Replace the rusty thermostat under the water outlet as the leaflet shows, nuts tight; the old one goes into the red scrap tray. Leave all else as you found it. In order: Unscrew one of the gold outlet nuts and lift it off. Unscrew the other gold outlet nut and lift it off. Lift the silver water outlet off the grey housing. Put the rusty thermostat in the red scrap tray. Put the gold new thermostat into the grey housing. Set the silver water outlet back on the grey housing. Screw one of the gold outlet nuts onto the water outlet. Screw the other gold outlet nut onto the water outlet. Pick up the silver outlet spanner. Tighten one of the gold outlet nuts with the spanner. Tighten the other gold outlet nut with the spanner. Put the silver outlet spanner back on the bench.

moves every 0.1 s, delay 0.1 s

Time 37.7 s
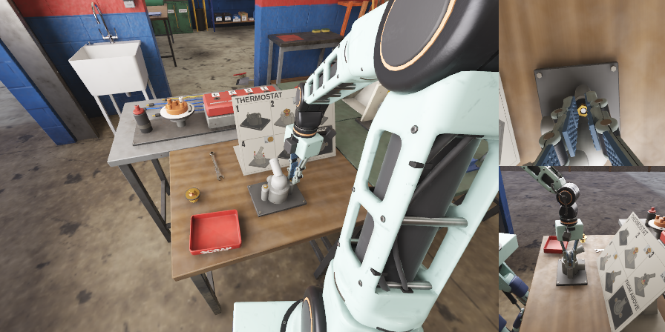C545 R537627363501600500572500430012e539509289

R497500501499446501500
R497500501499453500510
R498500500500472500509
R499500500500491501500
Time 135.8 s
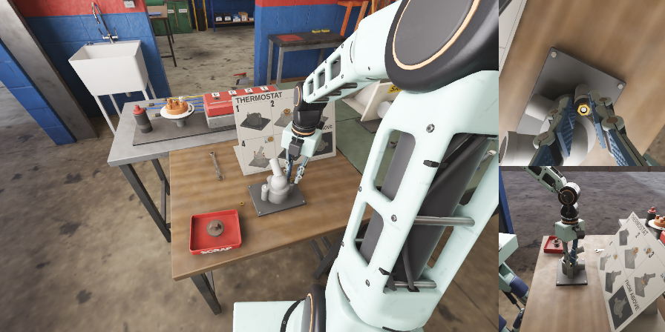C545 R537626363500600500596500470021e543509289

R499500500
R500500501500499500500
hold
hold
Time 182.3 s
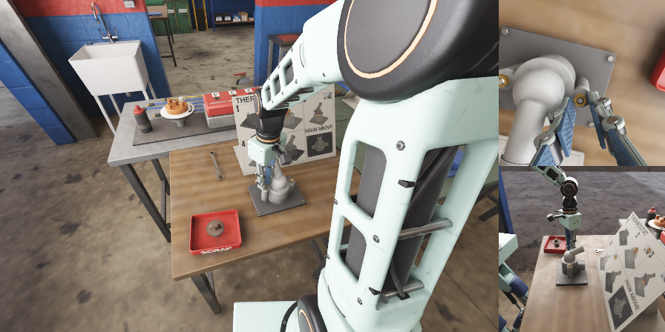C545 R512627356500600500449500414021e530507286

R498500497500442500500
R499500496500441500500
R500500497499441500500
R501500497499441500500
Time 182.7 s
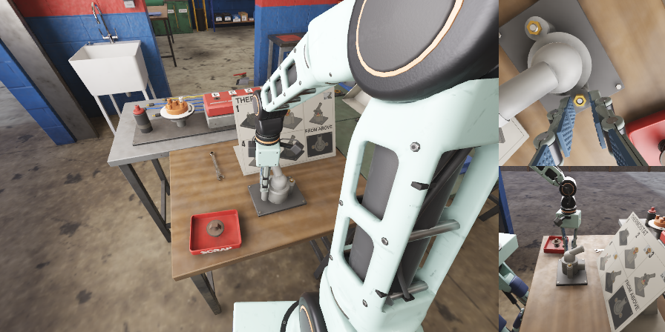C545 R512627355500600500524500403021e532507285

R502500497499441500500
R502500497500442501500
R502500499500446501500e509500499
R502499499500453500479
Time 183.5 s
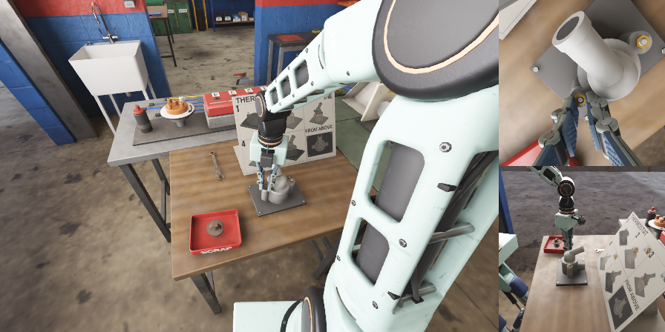C545 R513627353500600500598500479012e535507284

R499500501500525500500
R498500501500547499500
R498500502500557500500
R498500502500559500500
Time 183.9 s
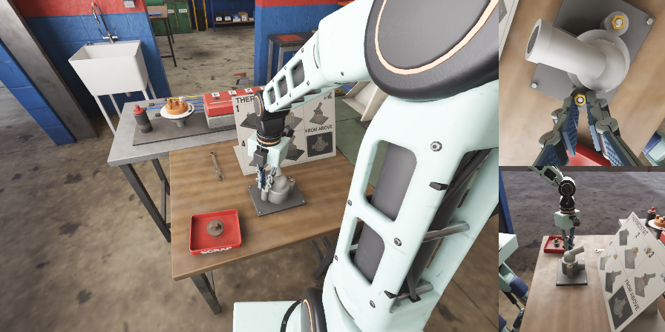C545 R513627354500600500569500428012e534507285

R499500503500559500500
R500500503500559500500
R500500503501558499500
R501500503501557499500
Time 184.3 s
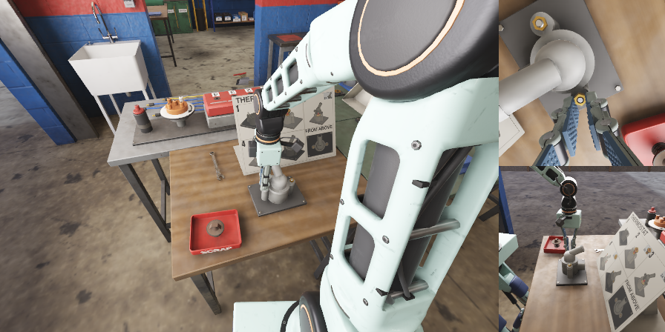C545 R512627355500600500487500401012e531507285

R502500503500554500500
R502500502500546500510
R502500501501528500509
R500500500501510500500
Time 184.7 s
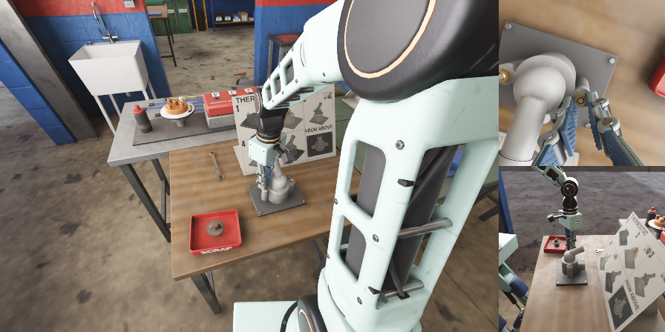C545 R512627356499600500430500429021e530507285

hold
R501500500500495499500
R500500499500475499500
R499500498499453500500
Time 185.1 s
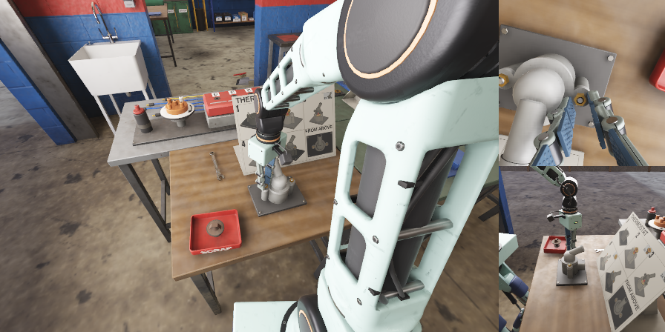C545 R512627356500600500441501419021e530507285

R499500497499443500500
R499500496500440500500
R500500496500442500500
R501500497499441500500e509499500
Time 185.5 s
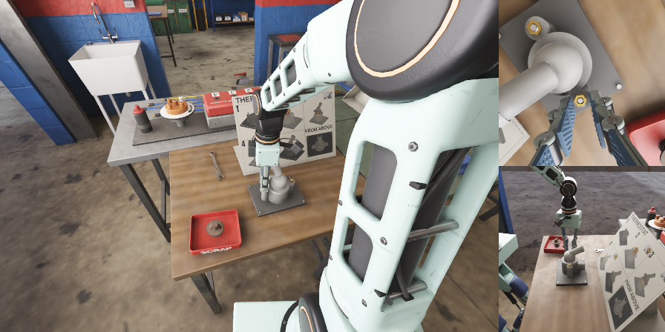C545 R512627355500600500524500403021e532507285

R501500498499441501500
R502500498500442501500
R502500498500446500500
R502500498500454500479
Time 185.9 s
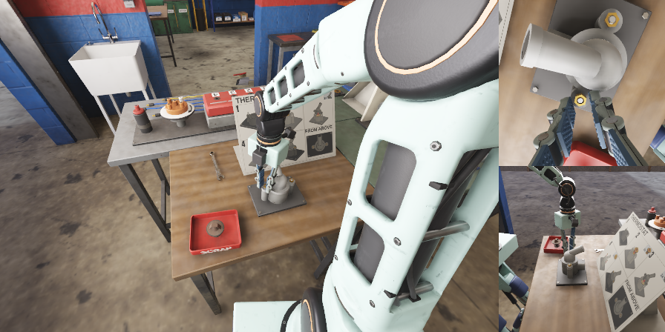C545 R513627354500600500593500463021e535507285

R502500499500473500500
R501500500500491500500
hold
hold
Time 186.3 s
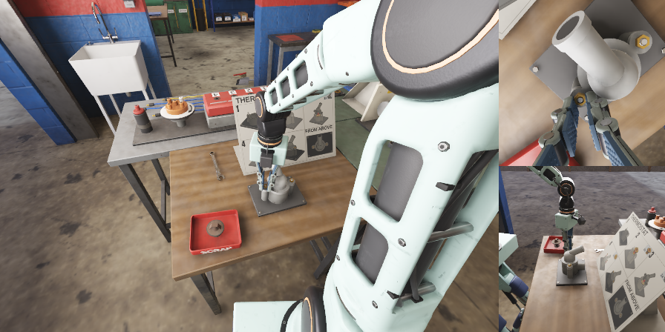C545 R513627353500600500598500478012e535507284

R500500500500500500500
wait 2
R499500501500525500500
R498500501500550500500
R498500502500559500500
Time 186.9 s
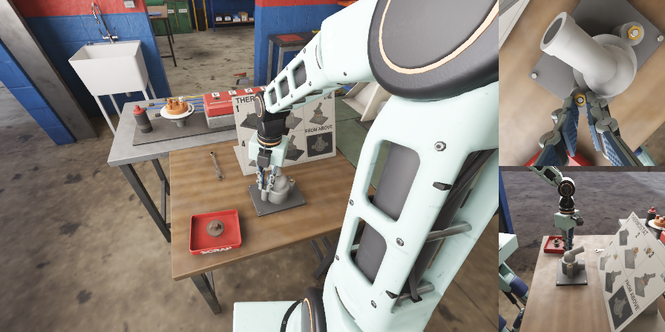C545 R513627354500600500583500445012e534507285

R498500503500558500500
R499500503500559500500
R500500503500559500500
R501500503500559499500
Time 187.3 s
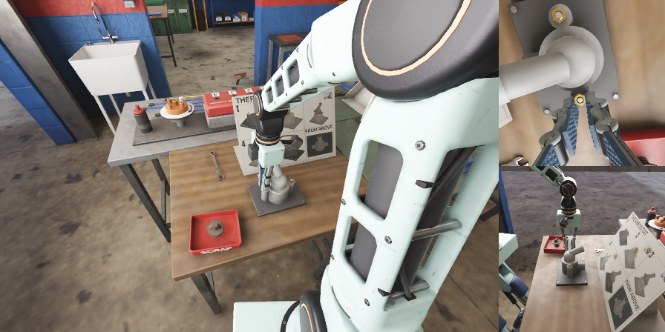C545 R512627355500600500499500400012e532507285

R501500503500558499500
R502500502501554499500
R502500502501547499510
R502500501500528500509
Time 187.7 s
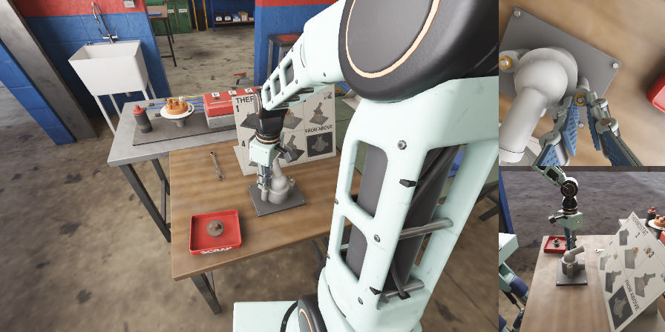C545 R513627356500600500431500427015e530507286

R501500500500510500500
hold
R500500499500496499500
R500500499500475500500
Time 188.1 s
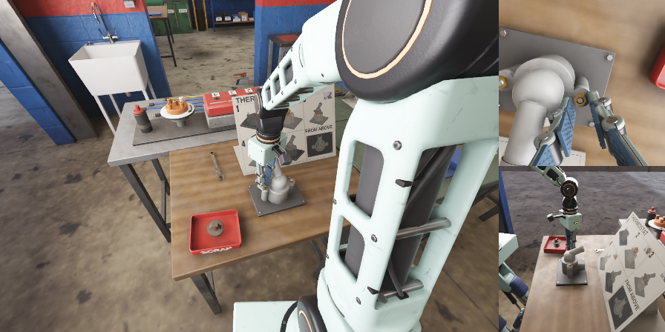C545 R513627356500600500430500428021e529507286

R499500498500453500500
R499500497500443500500
R499500496500441500500e508500499
R500500497500441500500
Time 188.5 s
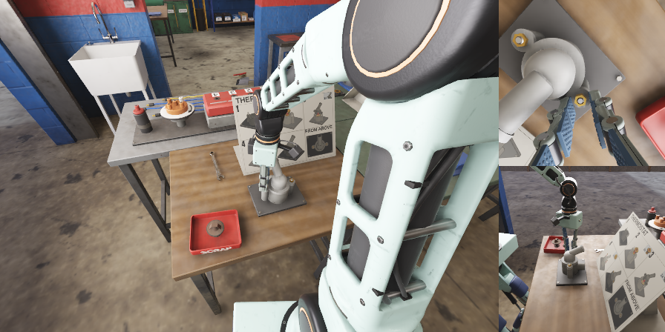C545 R512627355500600500513500401021e532507285

R501500497499442500500
R501499497499442500500
R502500498500442501500
R503500498500445501500
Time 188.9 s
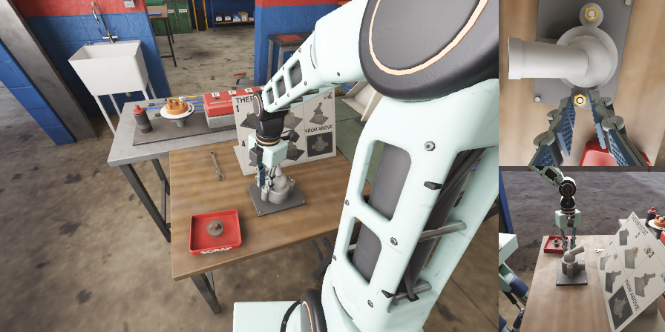C545 R513627354500600500579500439021e534507284

R502500499500454500479
R501500499500472500500
hold
hold
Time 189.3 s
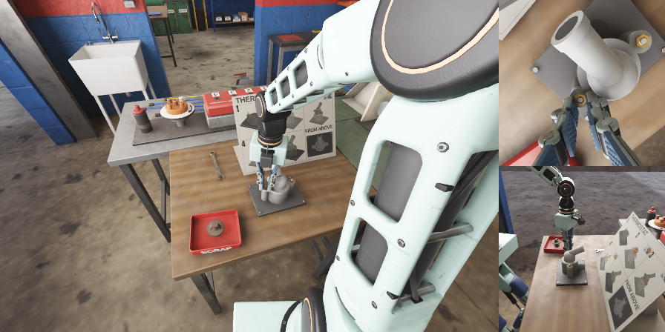C545 R513627353499600500598501479012e535507284

R500500500500505499500
R499500501500525499500
R498500502500547500500
R498500502500557500500
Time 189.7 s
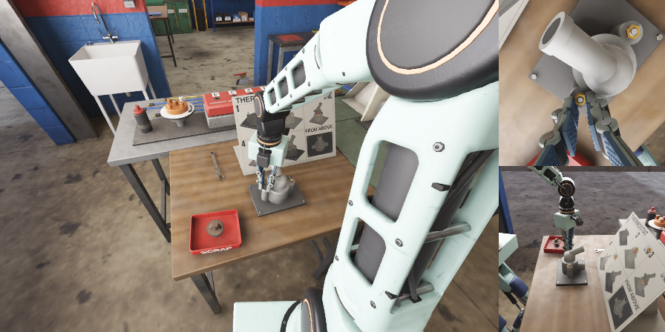C545 R513627354500600500583500445012e534507285

R498500503500559500500
R499500503500558500500
R500500503501558500500
R501500503501559500500
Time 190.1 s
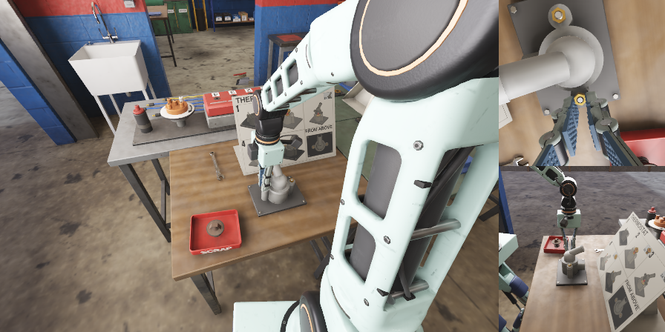C545 R512627355500600500498500400012e532507285

R501500503501558500500
R502500502500554500500
R502500502500547499510
R502500501500528499509
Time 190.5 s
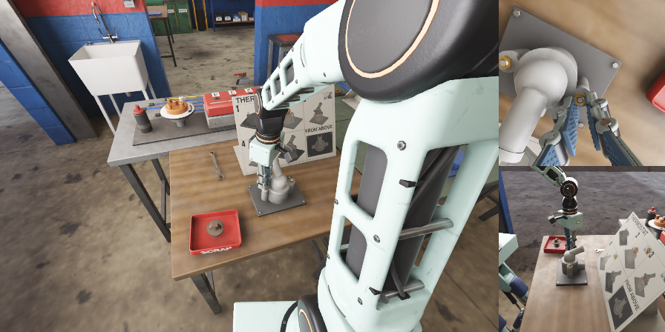C545 R513627356500600500435500424014e529508286

hold
R501500500500501500500
R501500499500496500500
R500500498500475500500e506499500
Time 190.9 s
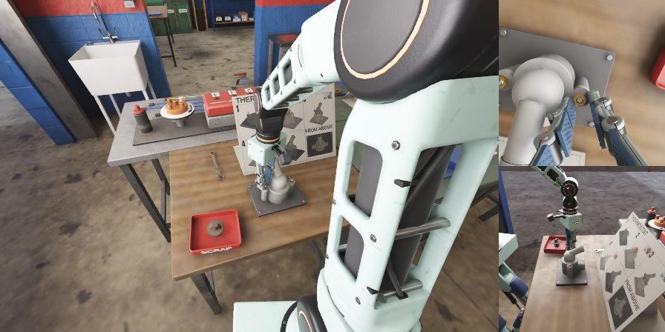C545 R512627356500600500430500428021e529507286

R499500498500453500500
R499500498500443500500
R499500496500441500500
R500500496500441500500
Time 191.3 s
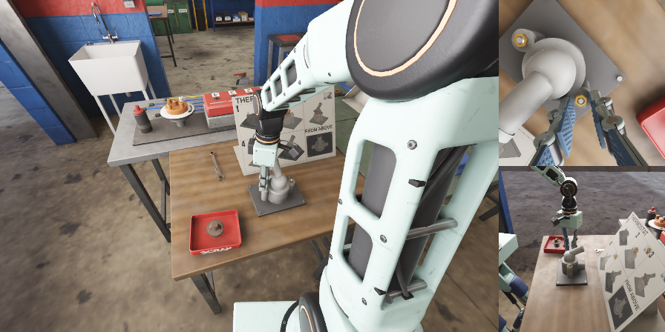C545 R512627355500600500501500400021e532507285

R501500497499441500500
R501500498499441500500
R502500498500442501500
R502500498500445501500
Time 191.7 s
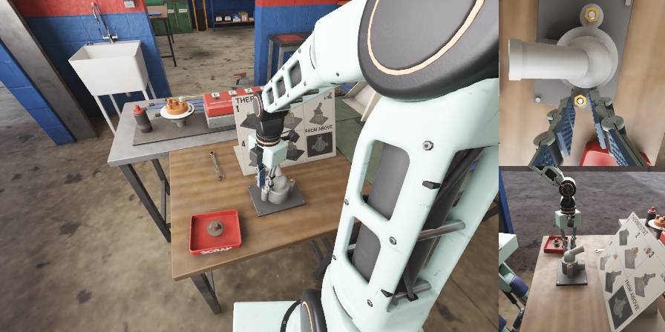C545 R513627354500600500579500438021e534507285

R502499499500453500479
R501500499499473500500
R501500500500491500500
hold
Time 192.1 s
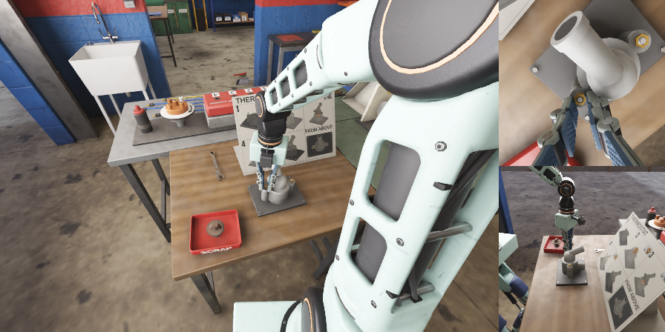C545 R513627353500600500598500479013e535507284

hold
hold
R500500500500504500500
R499500501500525500500
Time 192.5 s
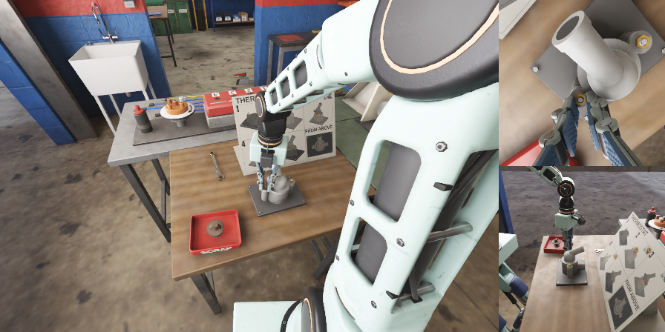C545 R513627353500600500597500476012e535507284

R498500501500547500500
R498500502500557500500
R498500503500559500500
R499500503500558500500
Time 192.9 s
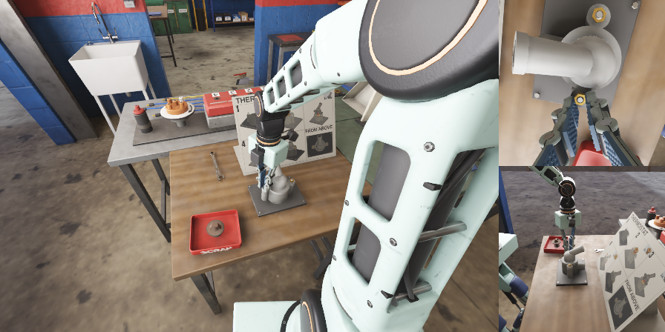C545 R512627354500600500542500409012e533507285

R500500503500559500500
R501500503500559499500
R501500503500558499500
R502500503500555500500e499501501
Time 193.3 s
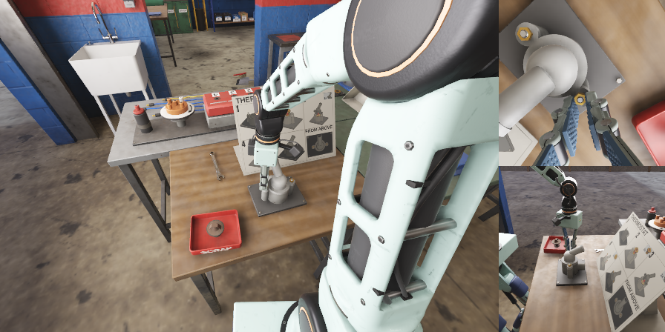C545 R512627356500600500466500406012e530507286

R502500502500546500510
R502500501500528499509
hold
hold
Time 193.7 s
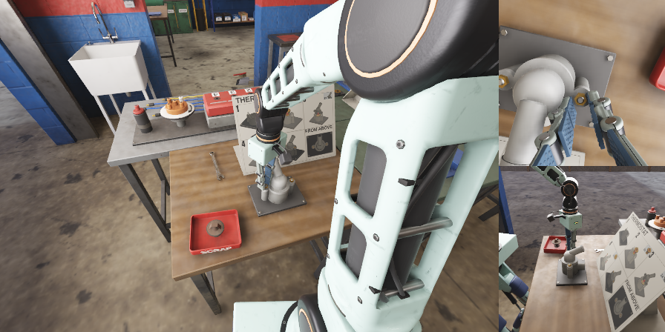C545 R513627356500600500429500430021e530508286

R500500499500495500500
R500500498500475500500
R499500498500453500500
R499500497500443501500
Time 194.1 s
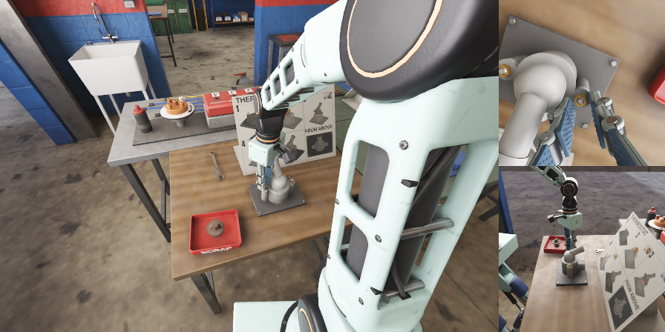C545 R512627356500600500469500405021e531507286

R499500497500442501500
R500500497500441500500
R500500497500441500500
R501500497499441500500
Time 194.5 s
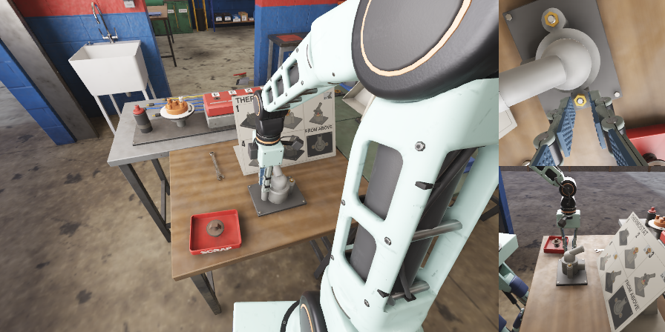C545 R512627354500600500555500416021e533507285

R502500497500442500500
R502500498500446500500
R503499499500454500479
R502500500499472500500
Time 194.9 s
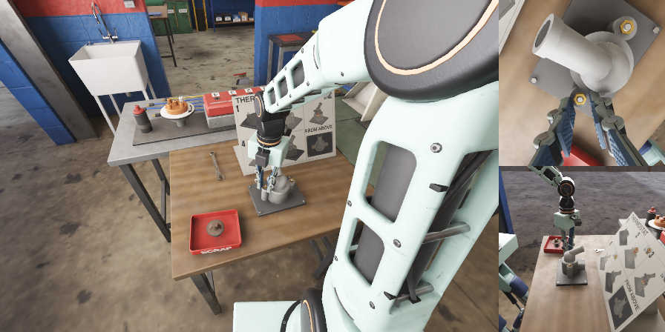C545 R513627353500600500597500475017e534507284

hold
hold
hold
hold
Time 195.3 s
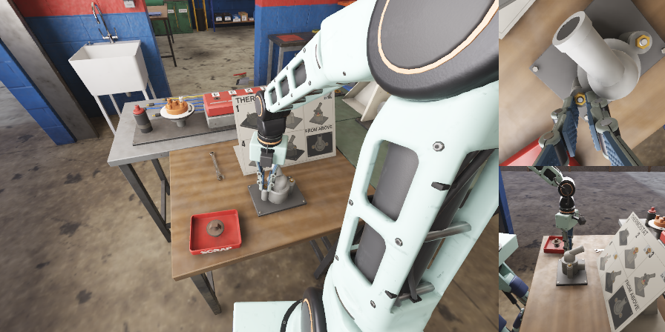C545 R513627353500600500598500479012e535507284

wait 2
R499500501500525500500
R498500501500549500500
R498500502501558500500
R498500503501559499500e498500502
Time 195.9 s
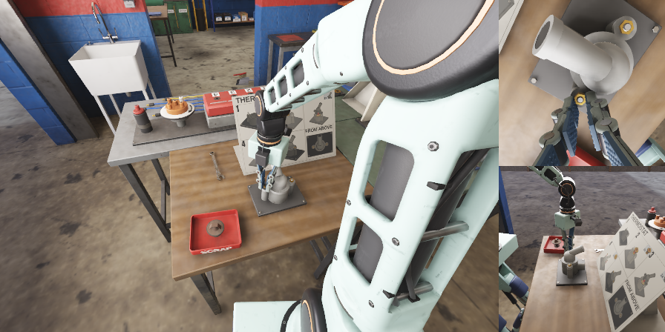C545 R513627354500600500569500428012e533507284

R499500503500559499500
R500500503500559500500
R501500503501559500500
R501500503501558500500
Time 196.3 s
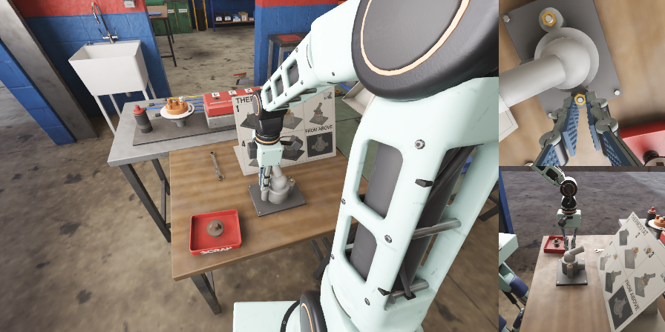C545 R512627355500600500499500400012e532507286

R502500503501554500500
R502500502500547500510
R502500501500528499509
R501500500500510499500
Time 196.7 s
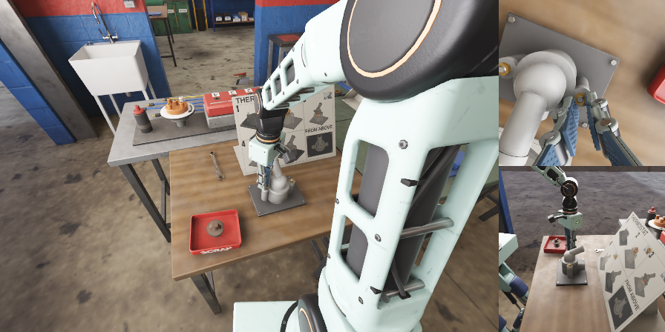C545 R513627356500600500430500429020e530508286

hold
R500500500501495500500
R500500499500475500500
R499500498500453500500
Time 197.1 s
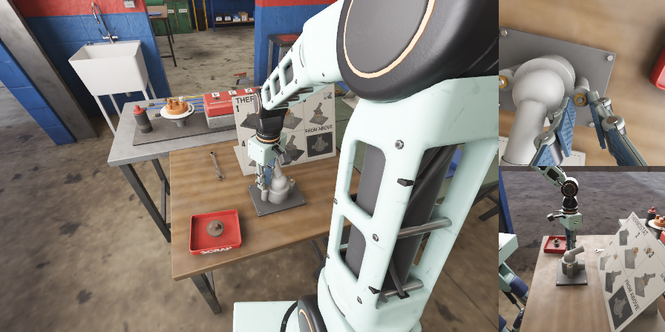C545 R512627356500600500434500425021e530507286

R499500497500442500500
R499500496500441500500
R500500496499442500500
R500500497499441500500
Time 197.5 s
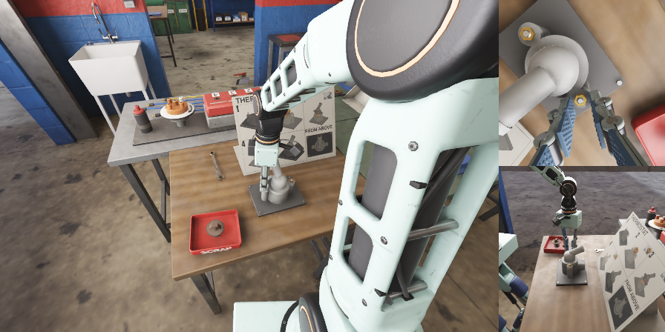C545 R512627355500600500513500401021e532507285

R501500497500440501500
R502500498500443501500
R503500499500446500500
R503500499499453500479
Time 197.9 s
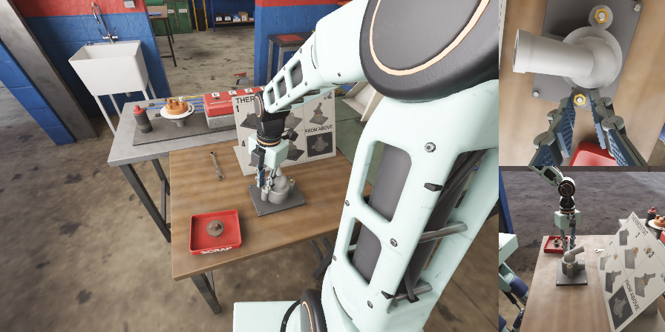C545 R513627354500600501585501447021e534507284

R501500499499473500500
R500500500500490500500
R500500500
hold
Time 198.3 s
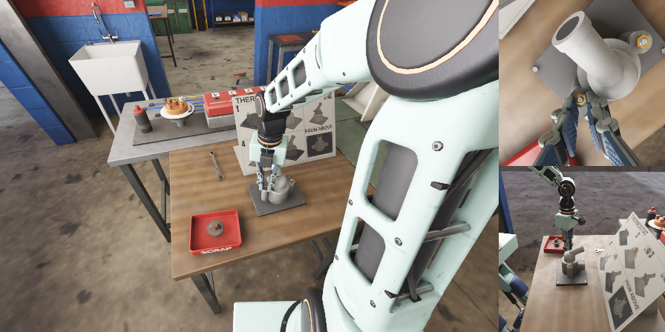C545 R513627353500600500598500479012e535507284

hold
R500500500500505500500
R499500501500525500500
R498500501500547500500e499501501
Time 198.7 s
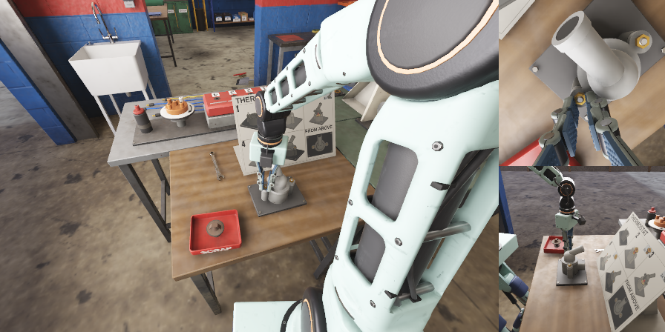C545 R513627354500600500593500463012e534507285

R498500502500557500500
R498500503500559499500
R499500503501558499500
R500500503501559500500
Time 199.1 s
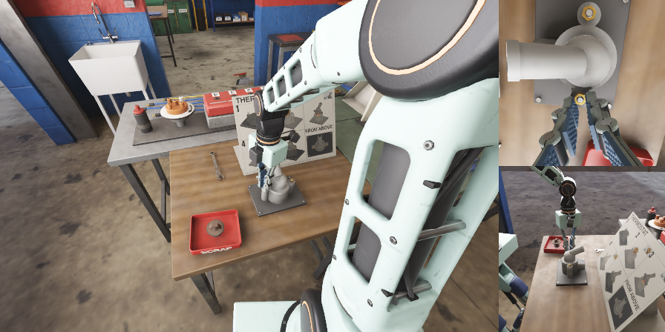C545 R512627355500600500532500405012e532507285

R501500503501559500500
R501500503500558500500
R502500503500554500500
R502500502500546499510
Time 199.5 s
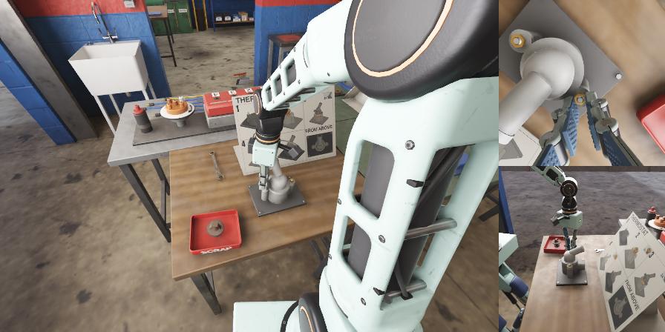C545 R512627356499600500448499414012e530507286

R502500501500528499509
hold
hold
R500500499500496500500
